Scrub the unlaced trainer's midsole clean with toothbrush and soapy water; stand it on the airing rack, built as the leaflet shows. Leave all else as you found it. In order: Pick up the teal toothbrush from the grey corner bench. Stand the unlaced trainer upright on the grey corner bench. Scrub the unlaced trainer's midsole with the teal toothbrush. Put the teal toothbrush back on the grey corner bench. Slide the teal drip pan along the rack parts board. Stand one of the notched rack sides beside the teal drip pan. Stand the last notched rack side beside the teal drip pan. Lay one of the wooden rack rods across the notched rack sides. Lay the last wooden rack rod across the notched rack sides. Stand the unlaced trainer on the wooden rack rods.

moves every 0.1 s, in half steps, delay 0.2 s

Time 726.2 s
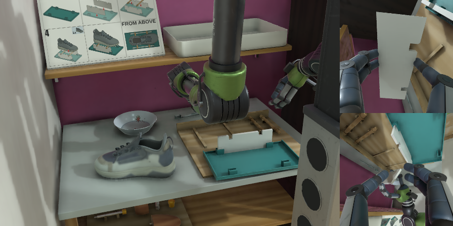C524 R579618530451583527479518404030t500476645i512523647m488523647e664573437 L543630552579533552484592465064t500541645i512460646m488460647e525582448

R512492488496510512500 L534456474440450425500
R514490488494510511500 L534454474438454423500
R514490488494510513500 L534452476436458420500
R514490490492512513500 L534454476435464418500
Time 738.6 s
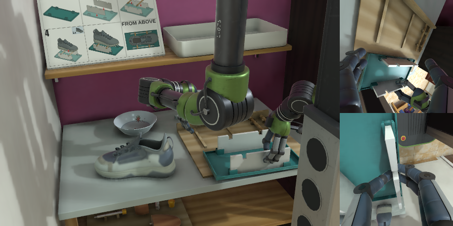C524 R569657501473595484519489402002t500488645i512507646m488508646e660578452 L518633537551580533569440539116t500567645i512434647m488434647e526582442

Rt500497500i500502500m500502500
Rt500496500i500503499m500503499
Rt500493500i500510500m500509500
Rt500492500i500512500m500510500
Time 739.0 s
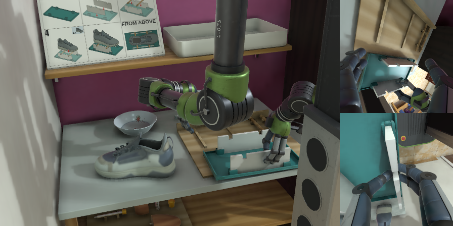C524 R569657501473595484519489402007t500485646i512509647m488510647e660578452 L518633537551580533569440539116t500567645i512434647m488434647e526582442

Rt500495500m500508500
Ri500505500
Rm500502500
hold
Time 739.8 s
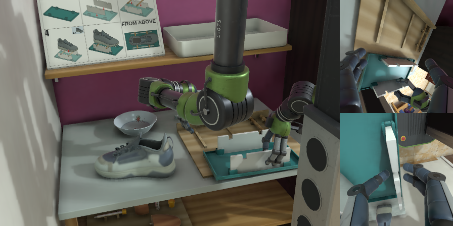C524 R569657501473595484519489402026t500478646i512521647m488520646e660578452 L518633537551580533569440539116t500567645i512434647m488434647e526582442

R500456498
R502446502498506500500
R503442506492516501500
R505448511481538503500
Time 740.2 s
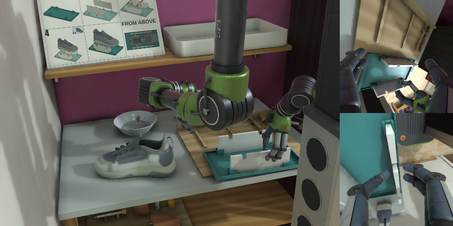C524 R569652502473595484519489402026t500478646i512521647m488521646e660577452 L518633537551580533569440539116t500567645i512434647m488434647e526582442

R508456515469562508500
R509464521460582509500
R510470528458592510500
R510472532458596510500
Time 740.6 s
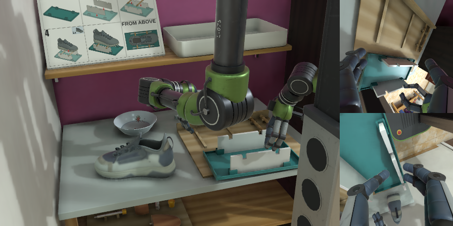C524 R570644504466592480496478403026t500478646i512521647m488521646e660577450 L518633537551580533569440539116t500567645i512434647m488434647e526582442

R510474532460598511500
R509474534462598511500
R509476536466598511500
R511478538468598512500
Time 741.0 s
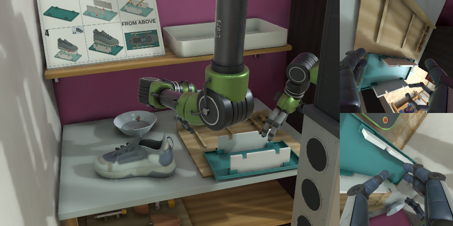C524 R571639509449585482449454427026t500478646i512521647m488521646e655578449 L518633537551580533569440539116t500567645i512434647m488434647e526582442

R511480540470600512500
R510484542470600512500
R508488544472600512500
R507492547472598512500
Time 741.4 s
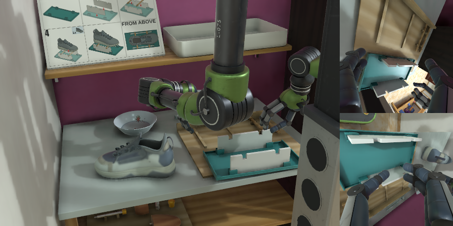C524 R572635516438579500424440475026t500478646i512521647m488521646e652579448 L518633537551580533569440539116t500567645i512434647m488434647e526582442

R507496551472598512500
R505500553470598512500
R504506555468600512500
R502508559466600511500
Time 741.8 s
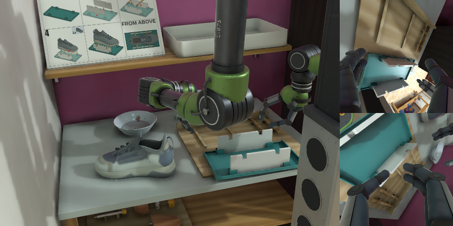C524 R573634525439576523430435529026t500478646i512521647m488521646e648580449 L518633537551580533569440539116t500567645i512434647m488434647e526582442

R503512563466600511500
R503514567464598511500
R503518567464598513500
R502520569464598513500
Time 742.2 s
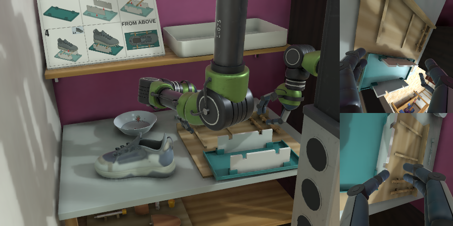C524 R574636535453579540464442573026t500478646i512521647m488521646e643581454 L518633537551580533569440539116t500567645i512434647m488434647e526582442

R502524569464600515500
R504528569464600515500
R506532572465600517500
R508538574465600517500
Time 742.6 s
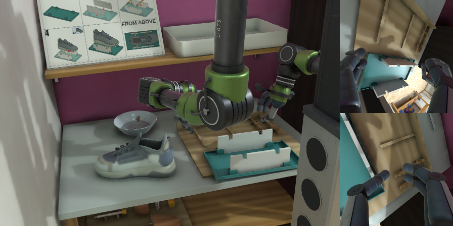C524 R574639547471585544516459590026t500478646i512521647m488521646e637582462 L518633537551580533569440539116t500567645i512434647m488434647e526582442

R508542576465600517500
R509546578463598517500
R511548578463598517500
R512544572465590517500
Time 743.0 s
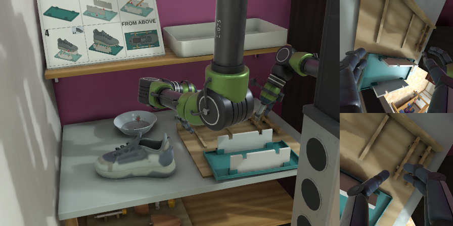C524 R575646560488592538567480571026t500478646i512521647m488521646e631582472 L518633537551580533569440539116t500567645i512434647m488434647e526582442

R512536560470576514500
R510524542478554511500
R507512523
hold
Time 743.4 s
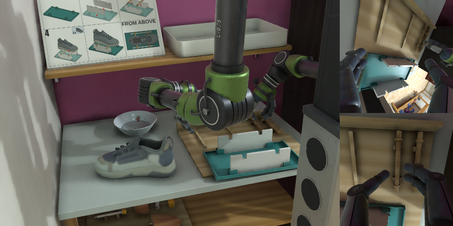C524 R577654571495597523595498532026t500478646i512521647m488521646e627580484 L518633537551580533569440539116t500567645i512434647m488434647e526582442

hold
hold
hold
R500508498
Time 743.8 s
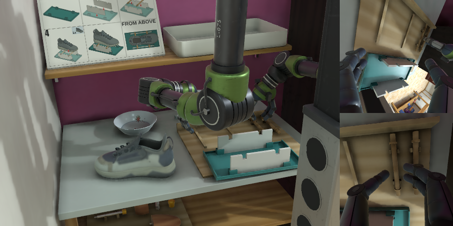C524 R578655573495598520597500524026t500478646i512521647m488521646e626580488 L518633537551580533569440539116t500567645i512434647m488434647e526582442

R500518498
R498528498
R498532500502502500500
R500532498
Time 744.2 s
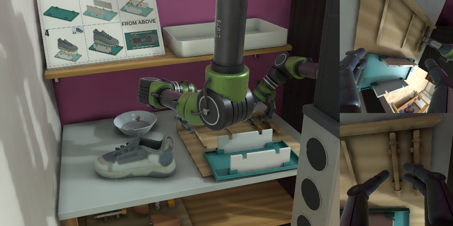C524 R577657573495598520597500524026t500478646i512521647m488521646e626580488 L518633537551580533569440539116t500567645i512434647m488434647e526582442

R500528498
R500522498
R500516498
hold
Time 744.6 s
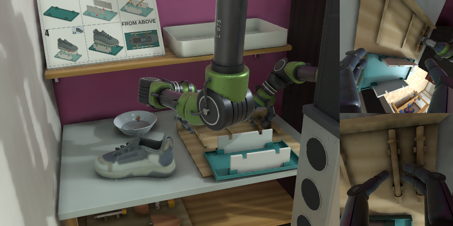C524 R577662573495598520597500523026t500478646i512521647m488521646e626579489 L518633537551580533569440539116t500567645i512434647m488434647e526582442

hold
hold
hold
Rt500506500i500494500m500495500
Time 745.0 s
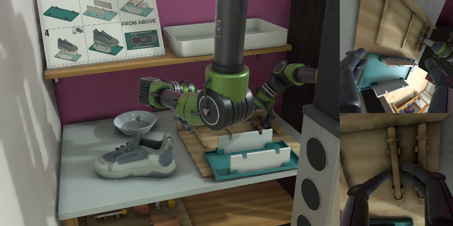C524 R577664573495598521597500523026t500478646i512521647m488521646e625579490 L518633537551580533569440539116t500567645i512434647m488434647e526582442

hold
Rt500506500i500494500m500495500
Rt500506500i500494500m500495500
Rt500506500i500494500m500495500
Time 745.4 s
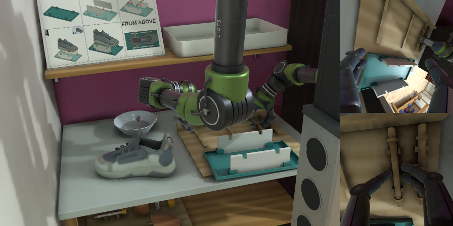C524 R577664573495598521597500523017t500483646i512517647m488517647e625579490 L518633537551580533569440539116t500567645i512434647m488434647e526582442

Rt500506500i500494500m500495500
Rt500501499i500499499m500495500
Rt500506497i500495497m500497498
Rt500514493i500489495m500491496
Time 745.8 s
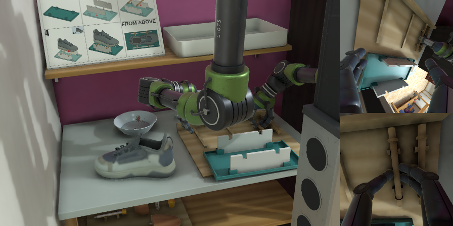C524 R577664573495598521597500523009t500487647i512512648m488513647e625579490 L518633537551580533569440539116t500567645i512434647m488434647e526582442

Rt500521489i500484493m500486493
Rt500521489i500483493m500484493
Rt500520490
R502500498
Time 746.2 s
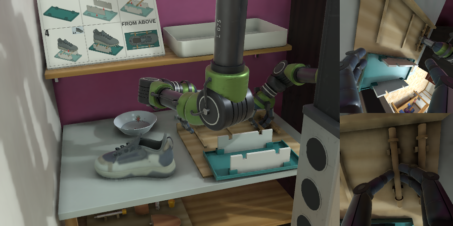C524 R577664573495598521597500523006t500489645i512512646m488512646e625579490 L518633537551580533569440539116t500567645i512434647m488434647e526582442

hold
hold
R502494498
R502484498
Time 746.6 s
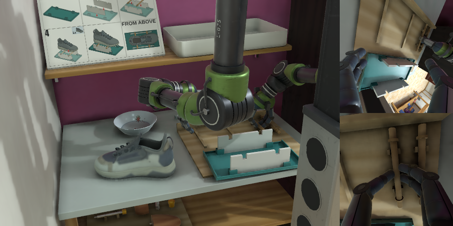C524 R577664573495598521597500523006t500489644i512512647m488512646e625579490 L518633537551580533569440539116t500567645i512434647m488434647e526582442

R503460496
R501434494
R501412490
R499398482
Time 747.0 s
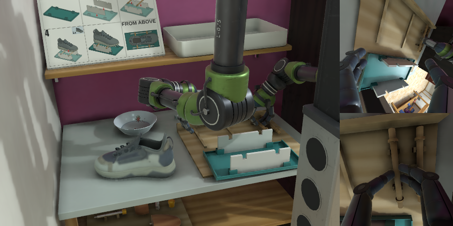C524 R577660573495598521597500523006t500489644i512512647m488512646e626579489 L518633537551580533569440539116t500567645i512434647m488434647e526582442

R485406462498500498500
R470424439496500497500
R453452419494502499500
R442474407492502499500
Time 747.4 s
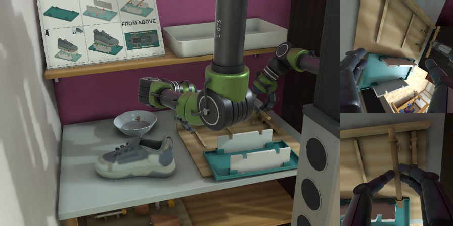C524 R577646571495598521597500523006t500489644i512512647m488512646e628581483 L518633537551580533569440539116t500567645i512434647m488434647e526582442

R437488400492502499500
R436494398492502499500
R438496396492502499500
R438496396492502501500
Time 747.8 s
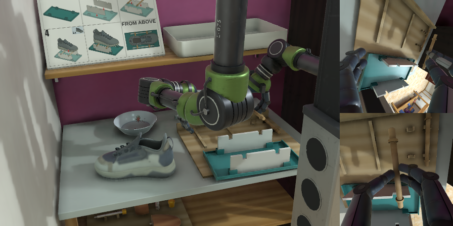C524 R567640554497599517598499522006t500489644i512512647m488512646e629582475 L518633537551580533569440539116t500567645i512434647m488434647e526582442

R438496396492502501500t500519491i500482492m500484492
R436494398494504501500
R436496396494502499500
R439496399494502499500
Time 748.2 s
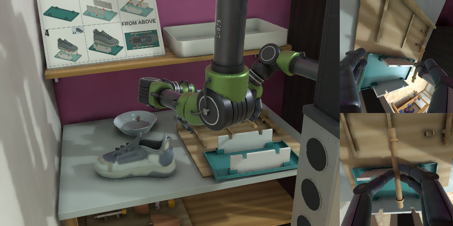C524 R556640537498599513598500521005t500489644i512512647m488512646e632582469 L518633537551580533569440539116t500567645i512434647m488434647e526582442

R453504406494502499500
R469512417494502501500
R487516436
R498516453
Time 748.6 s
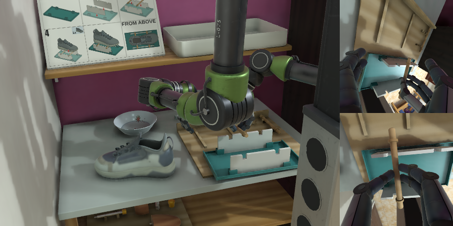C524 R547640521499600510598499519005t500489644i512512647m488512646e633582467 L518633537551580533569440539116t500567645i512434647m488434647e526582442

R504512472
hold
R503502494
hold
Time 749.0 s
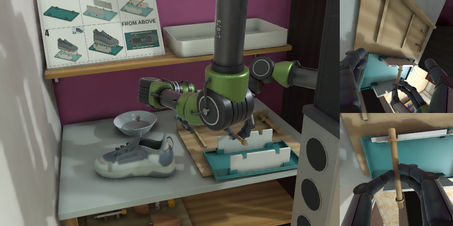C524 R546642513498600508598500519005t500489644i512512647m488512646e636582465 L518633537551580533569440539116t500567645i512434647m488434647e526582442

hold
R501508496506502501500
R501518494512504502500
R501524494514504502500
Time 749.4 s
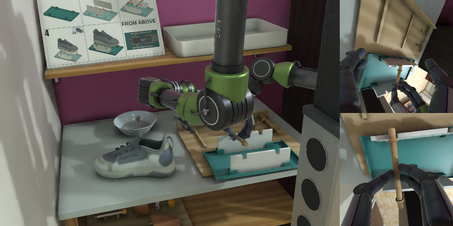C524 R546643513498600508598500519005t500489644i512512647m488512646e637582465 L518633537551580533569440539116t500567645i512434647m488434647e526582442

R503524496
R502522498504500501500
R502518498
R500512500
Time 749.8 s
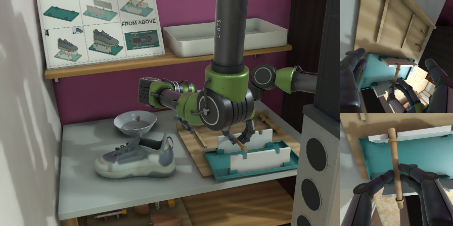C524 R546646513498599515599500517005t500489644i512512647m488512646e638582464 L518633537551580533569440539116t500567645i512434647m488434647e526582442

R500506502t500518492
R499504504502500500500
hold
R502504502506500501500
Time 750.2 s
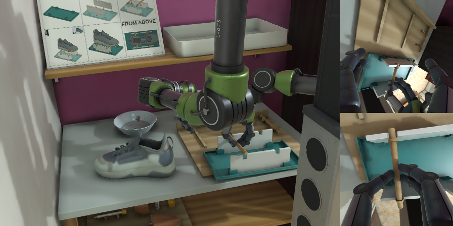C524 R546649513498599514598500517006t500489645i512511647m488511646e638582464 L518633537551580533569440539116t500567645i512434647m488434647e526582442

R502504498510500501500
R503508496512500502500
R503508494514500504500
R501508494514500504500
